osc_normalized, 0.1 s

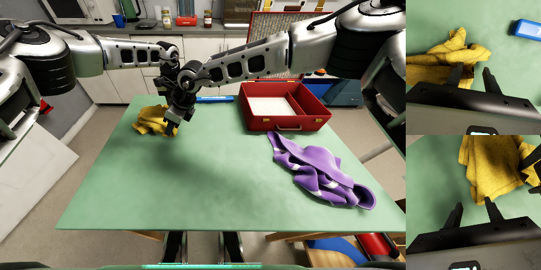R 458 110 62, 11 41 -91, 97 -26 0, 50. L 593 109 45, 5 -1 -100, 0 -100 1, 45. Base. Head 0 49. Camera 118 0 402, 66 0 -75, 0 -100 0

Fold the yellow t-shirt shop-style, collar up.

[0.000, 0.000, 0.000, 0.000, 0.000, 0.000, 0.09, -0.001, -0.001, -0.038, 0.000, 0.000, 0.000, 0.18, 0.000, 0.000, 0.000, 0.000, 0.000]
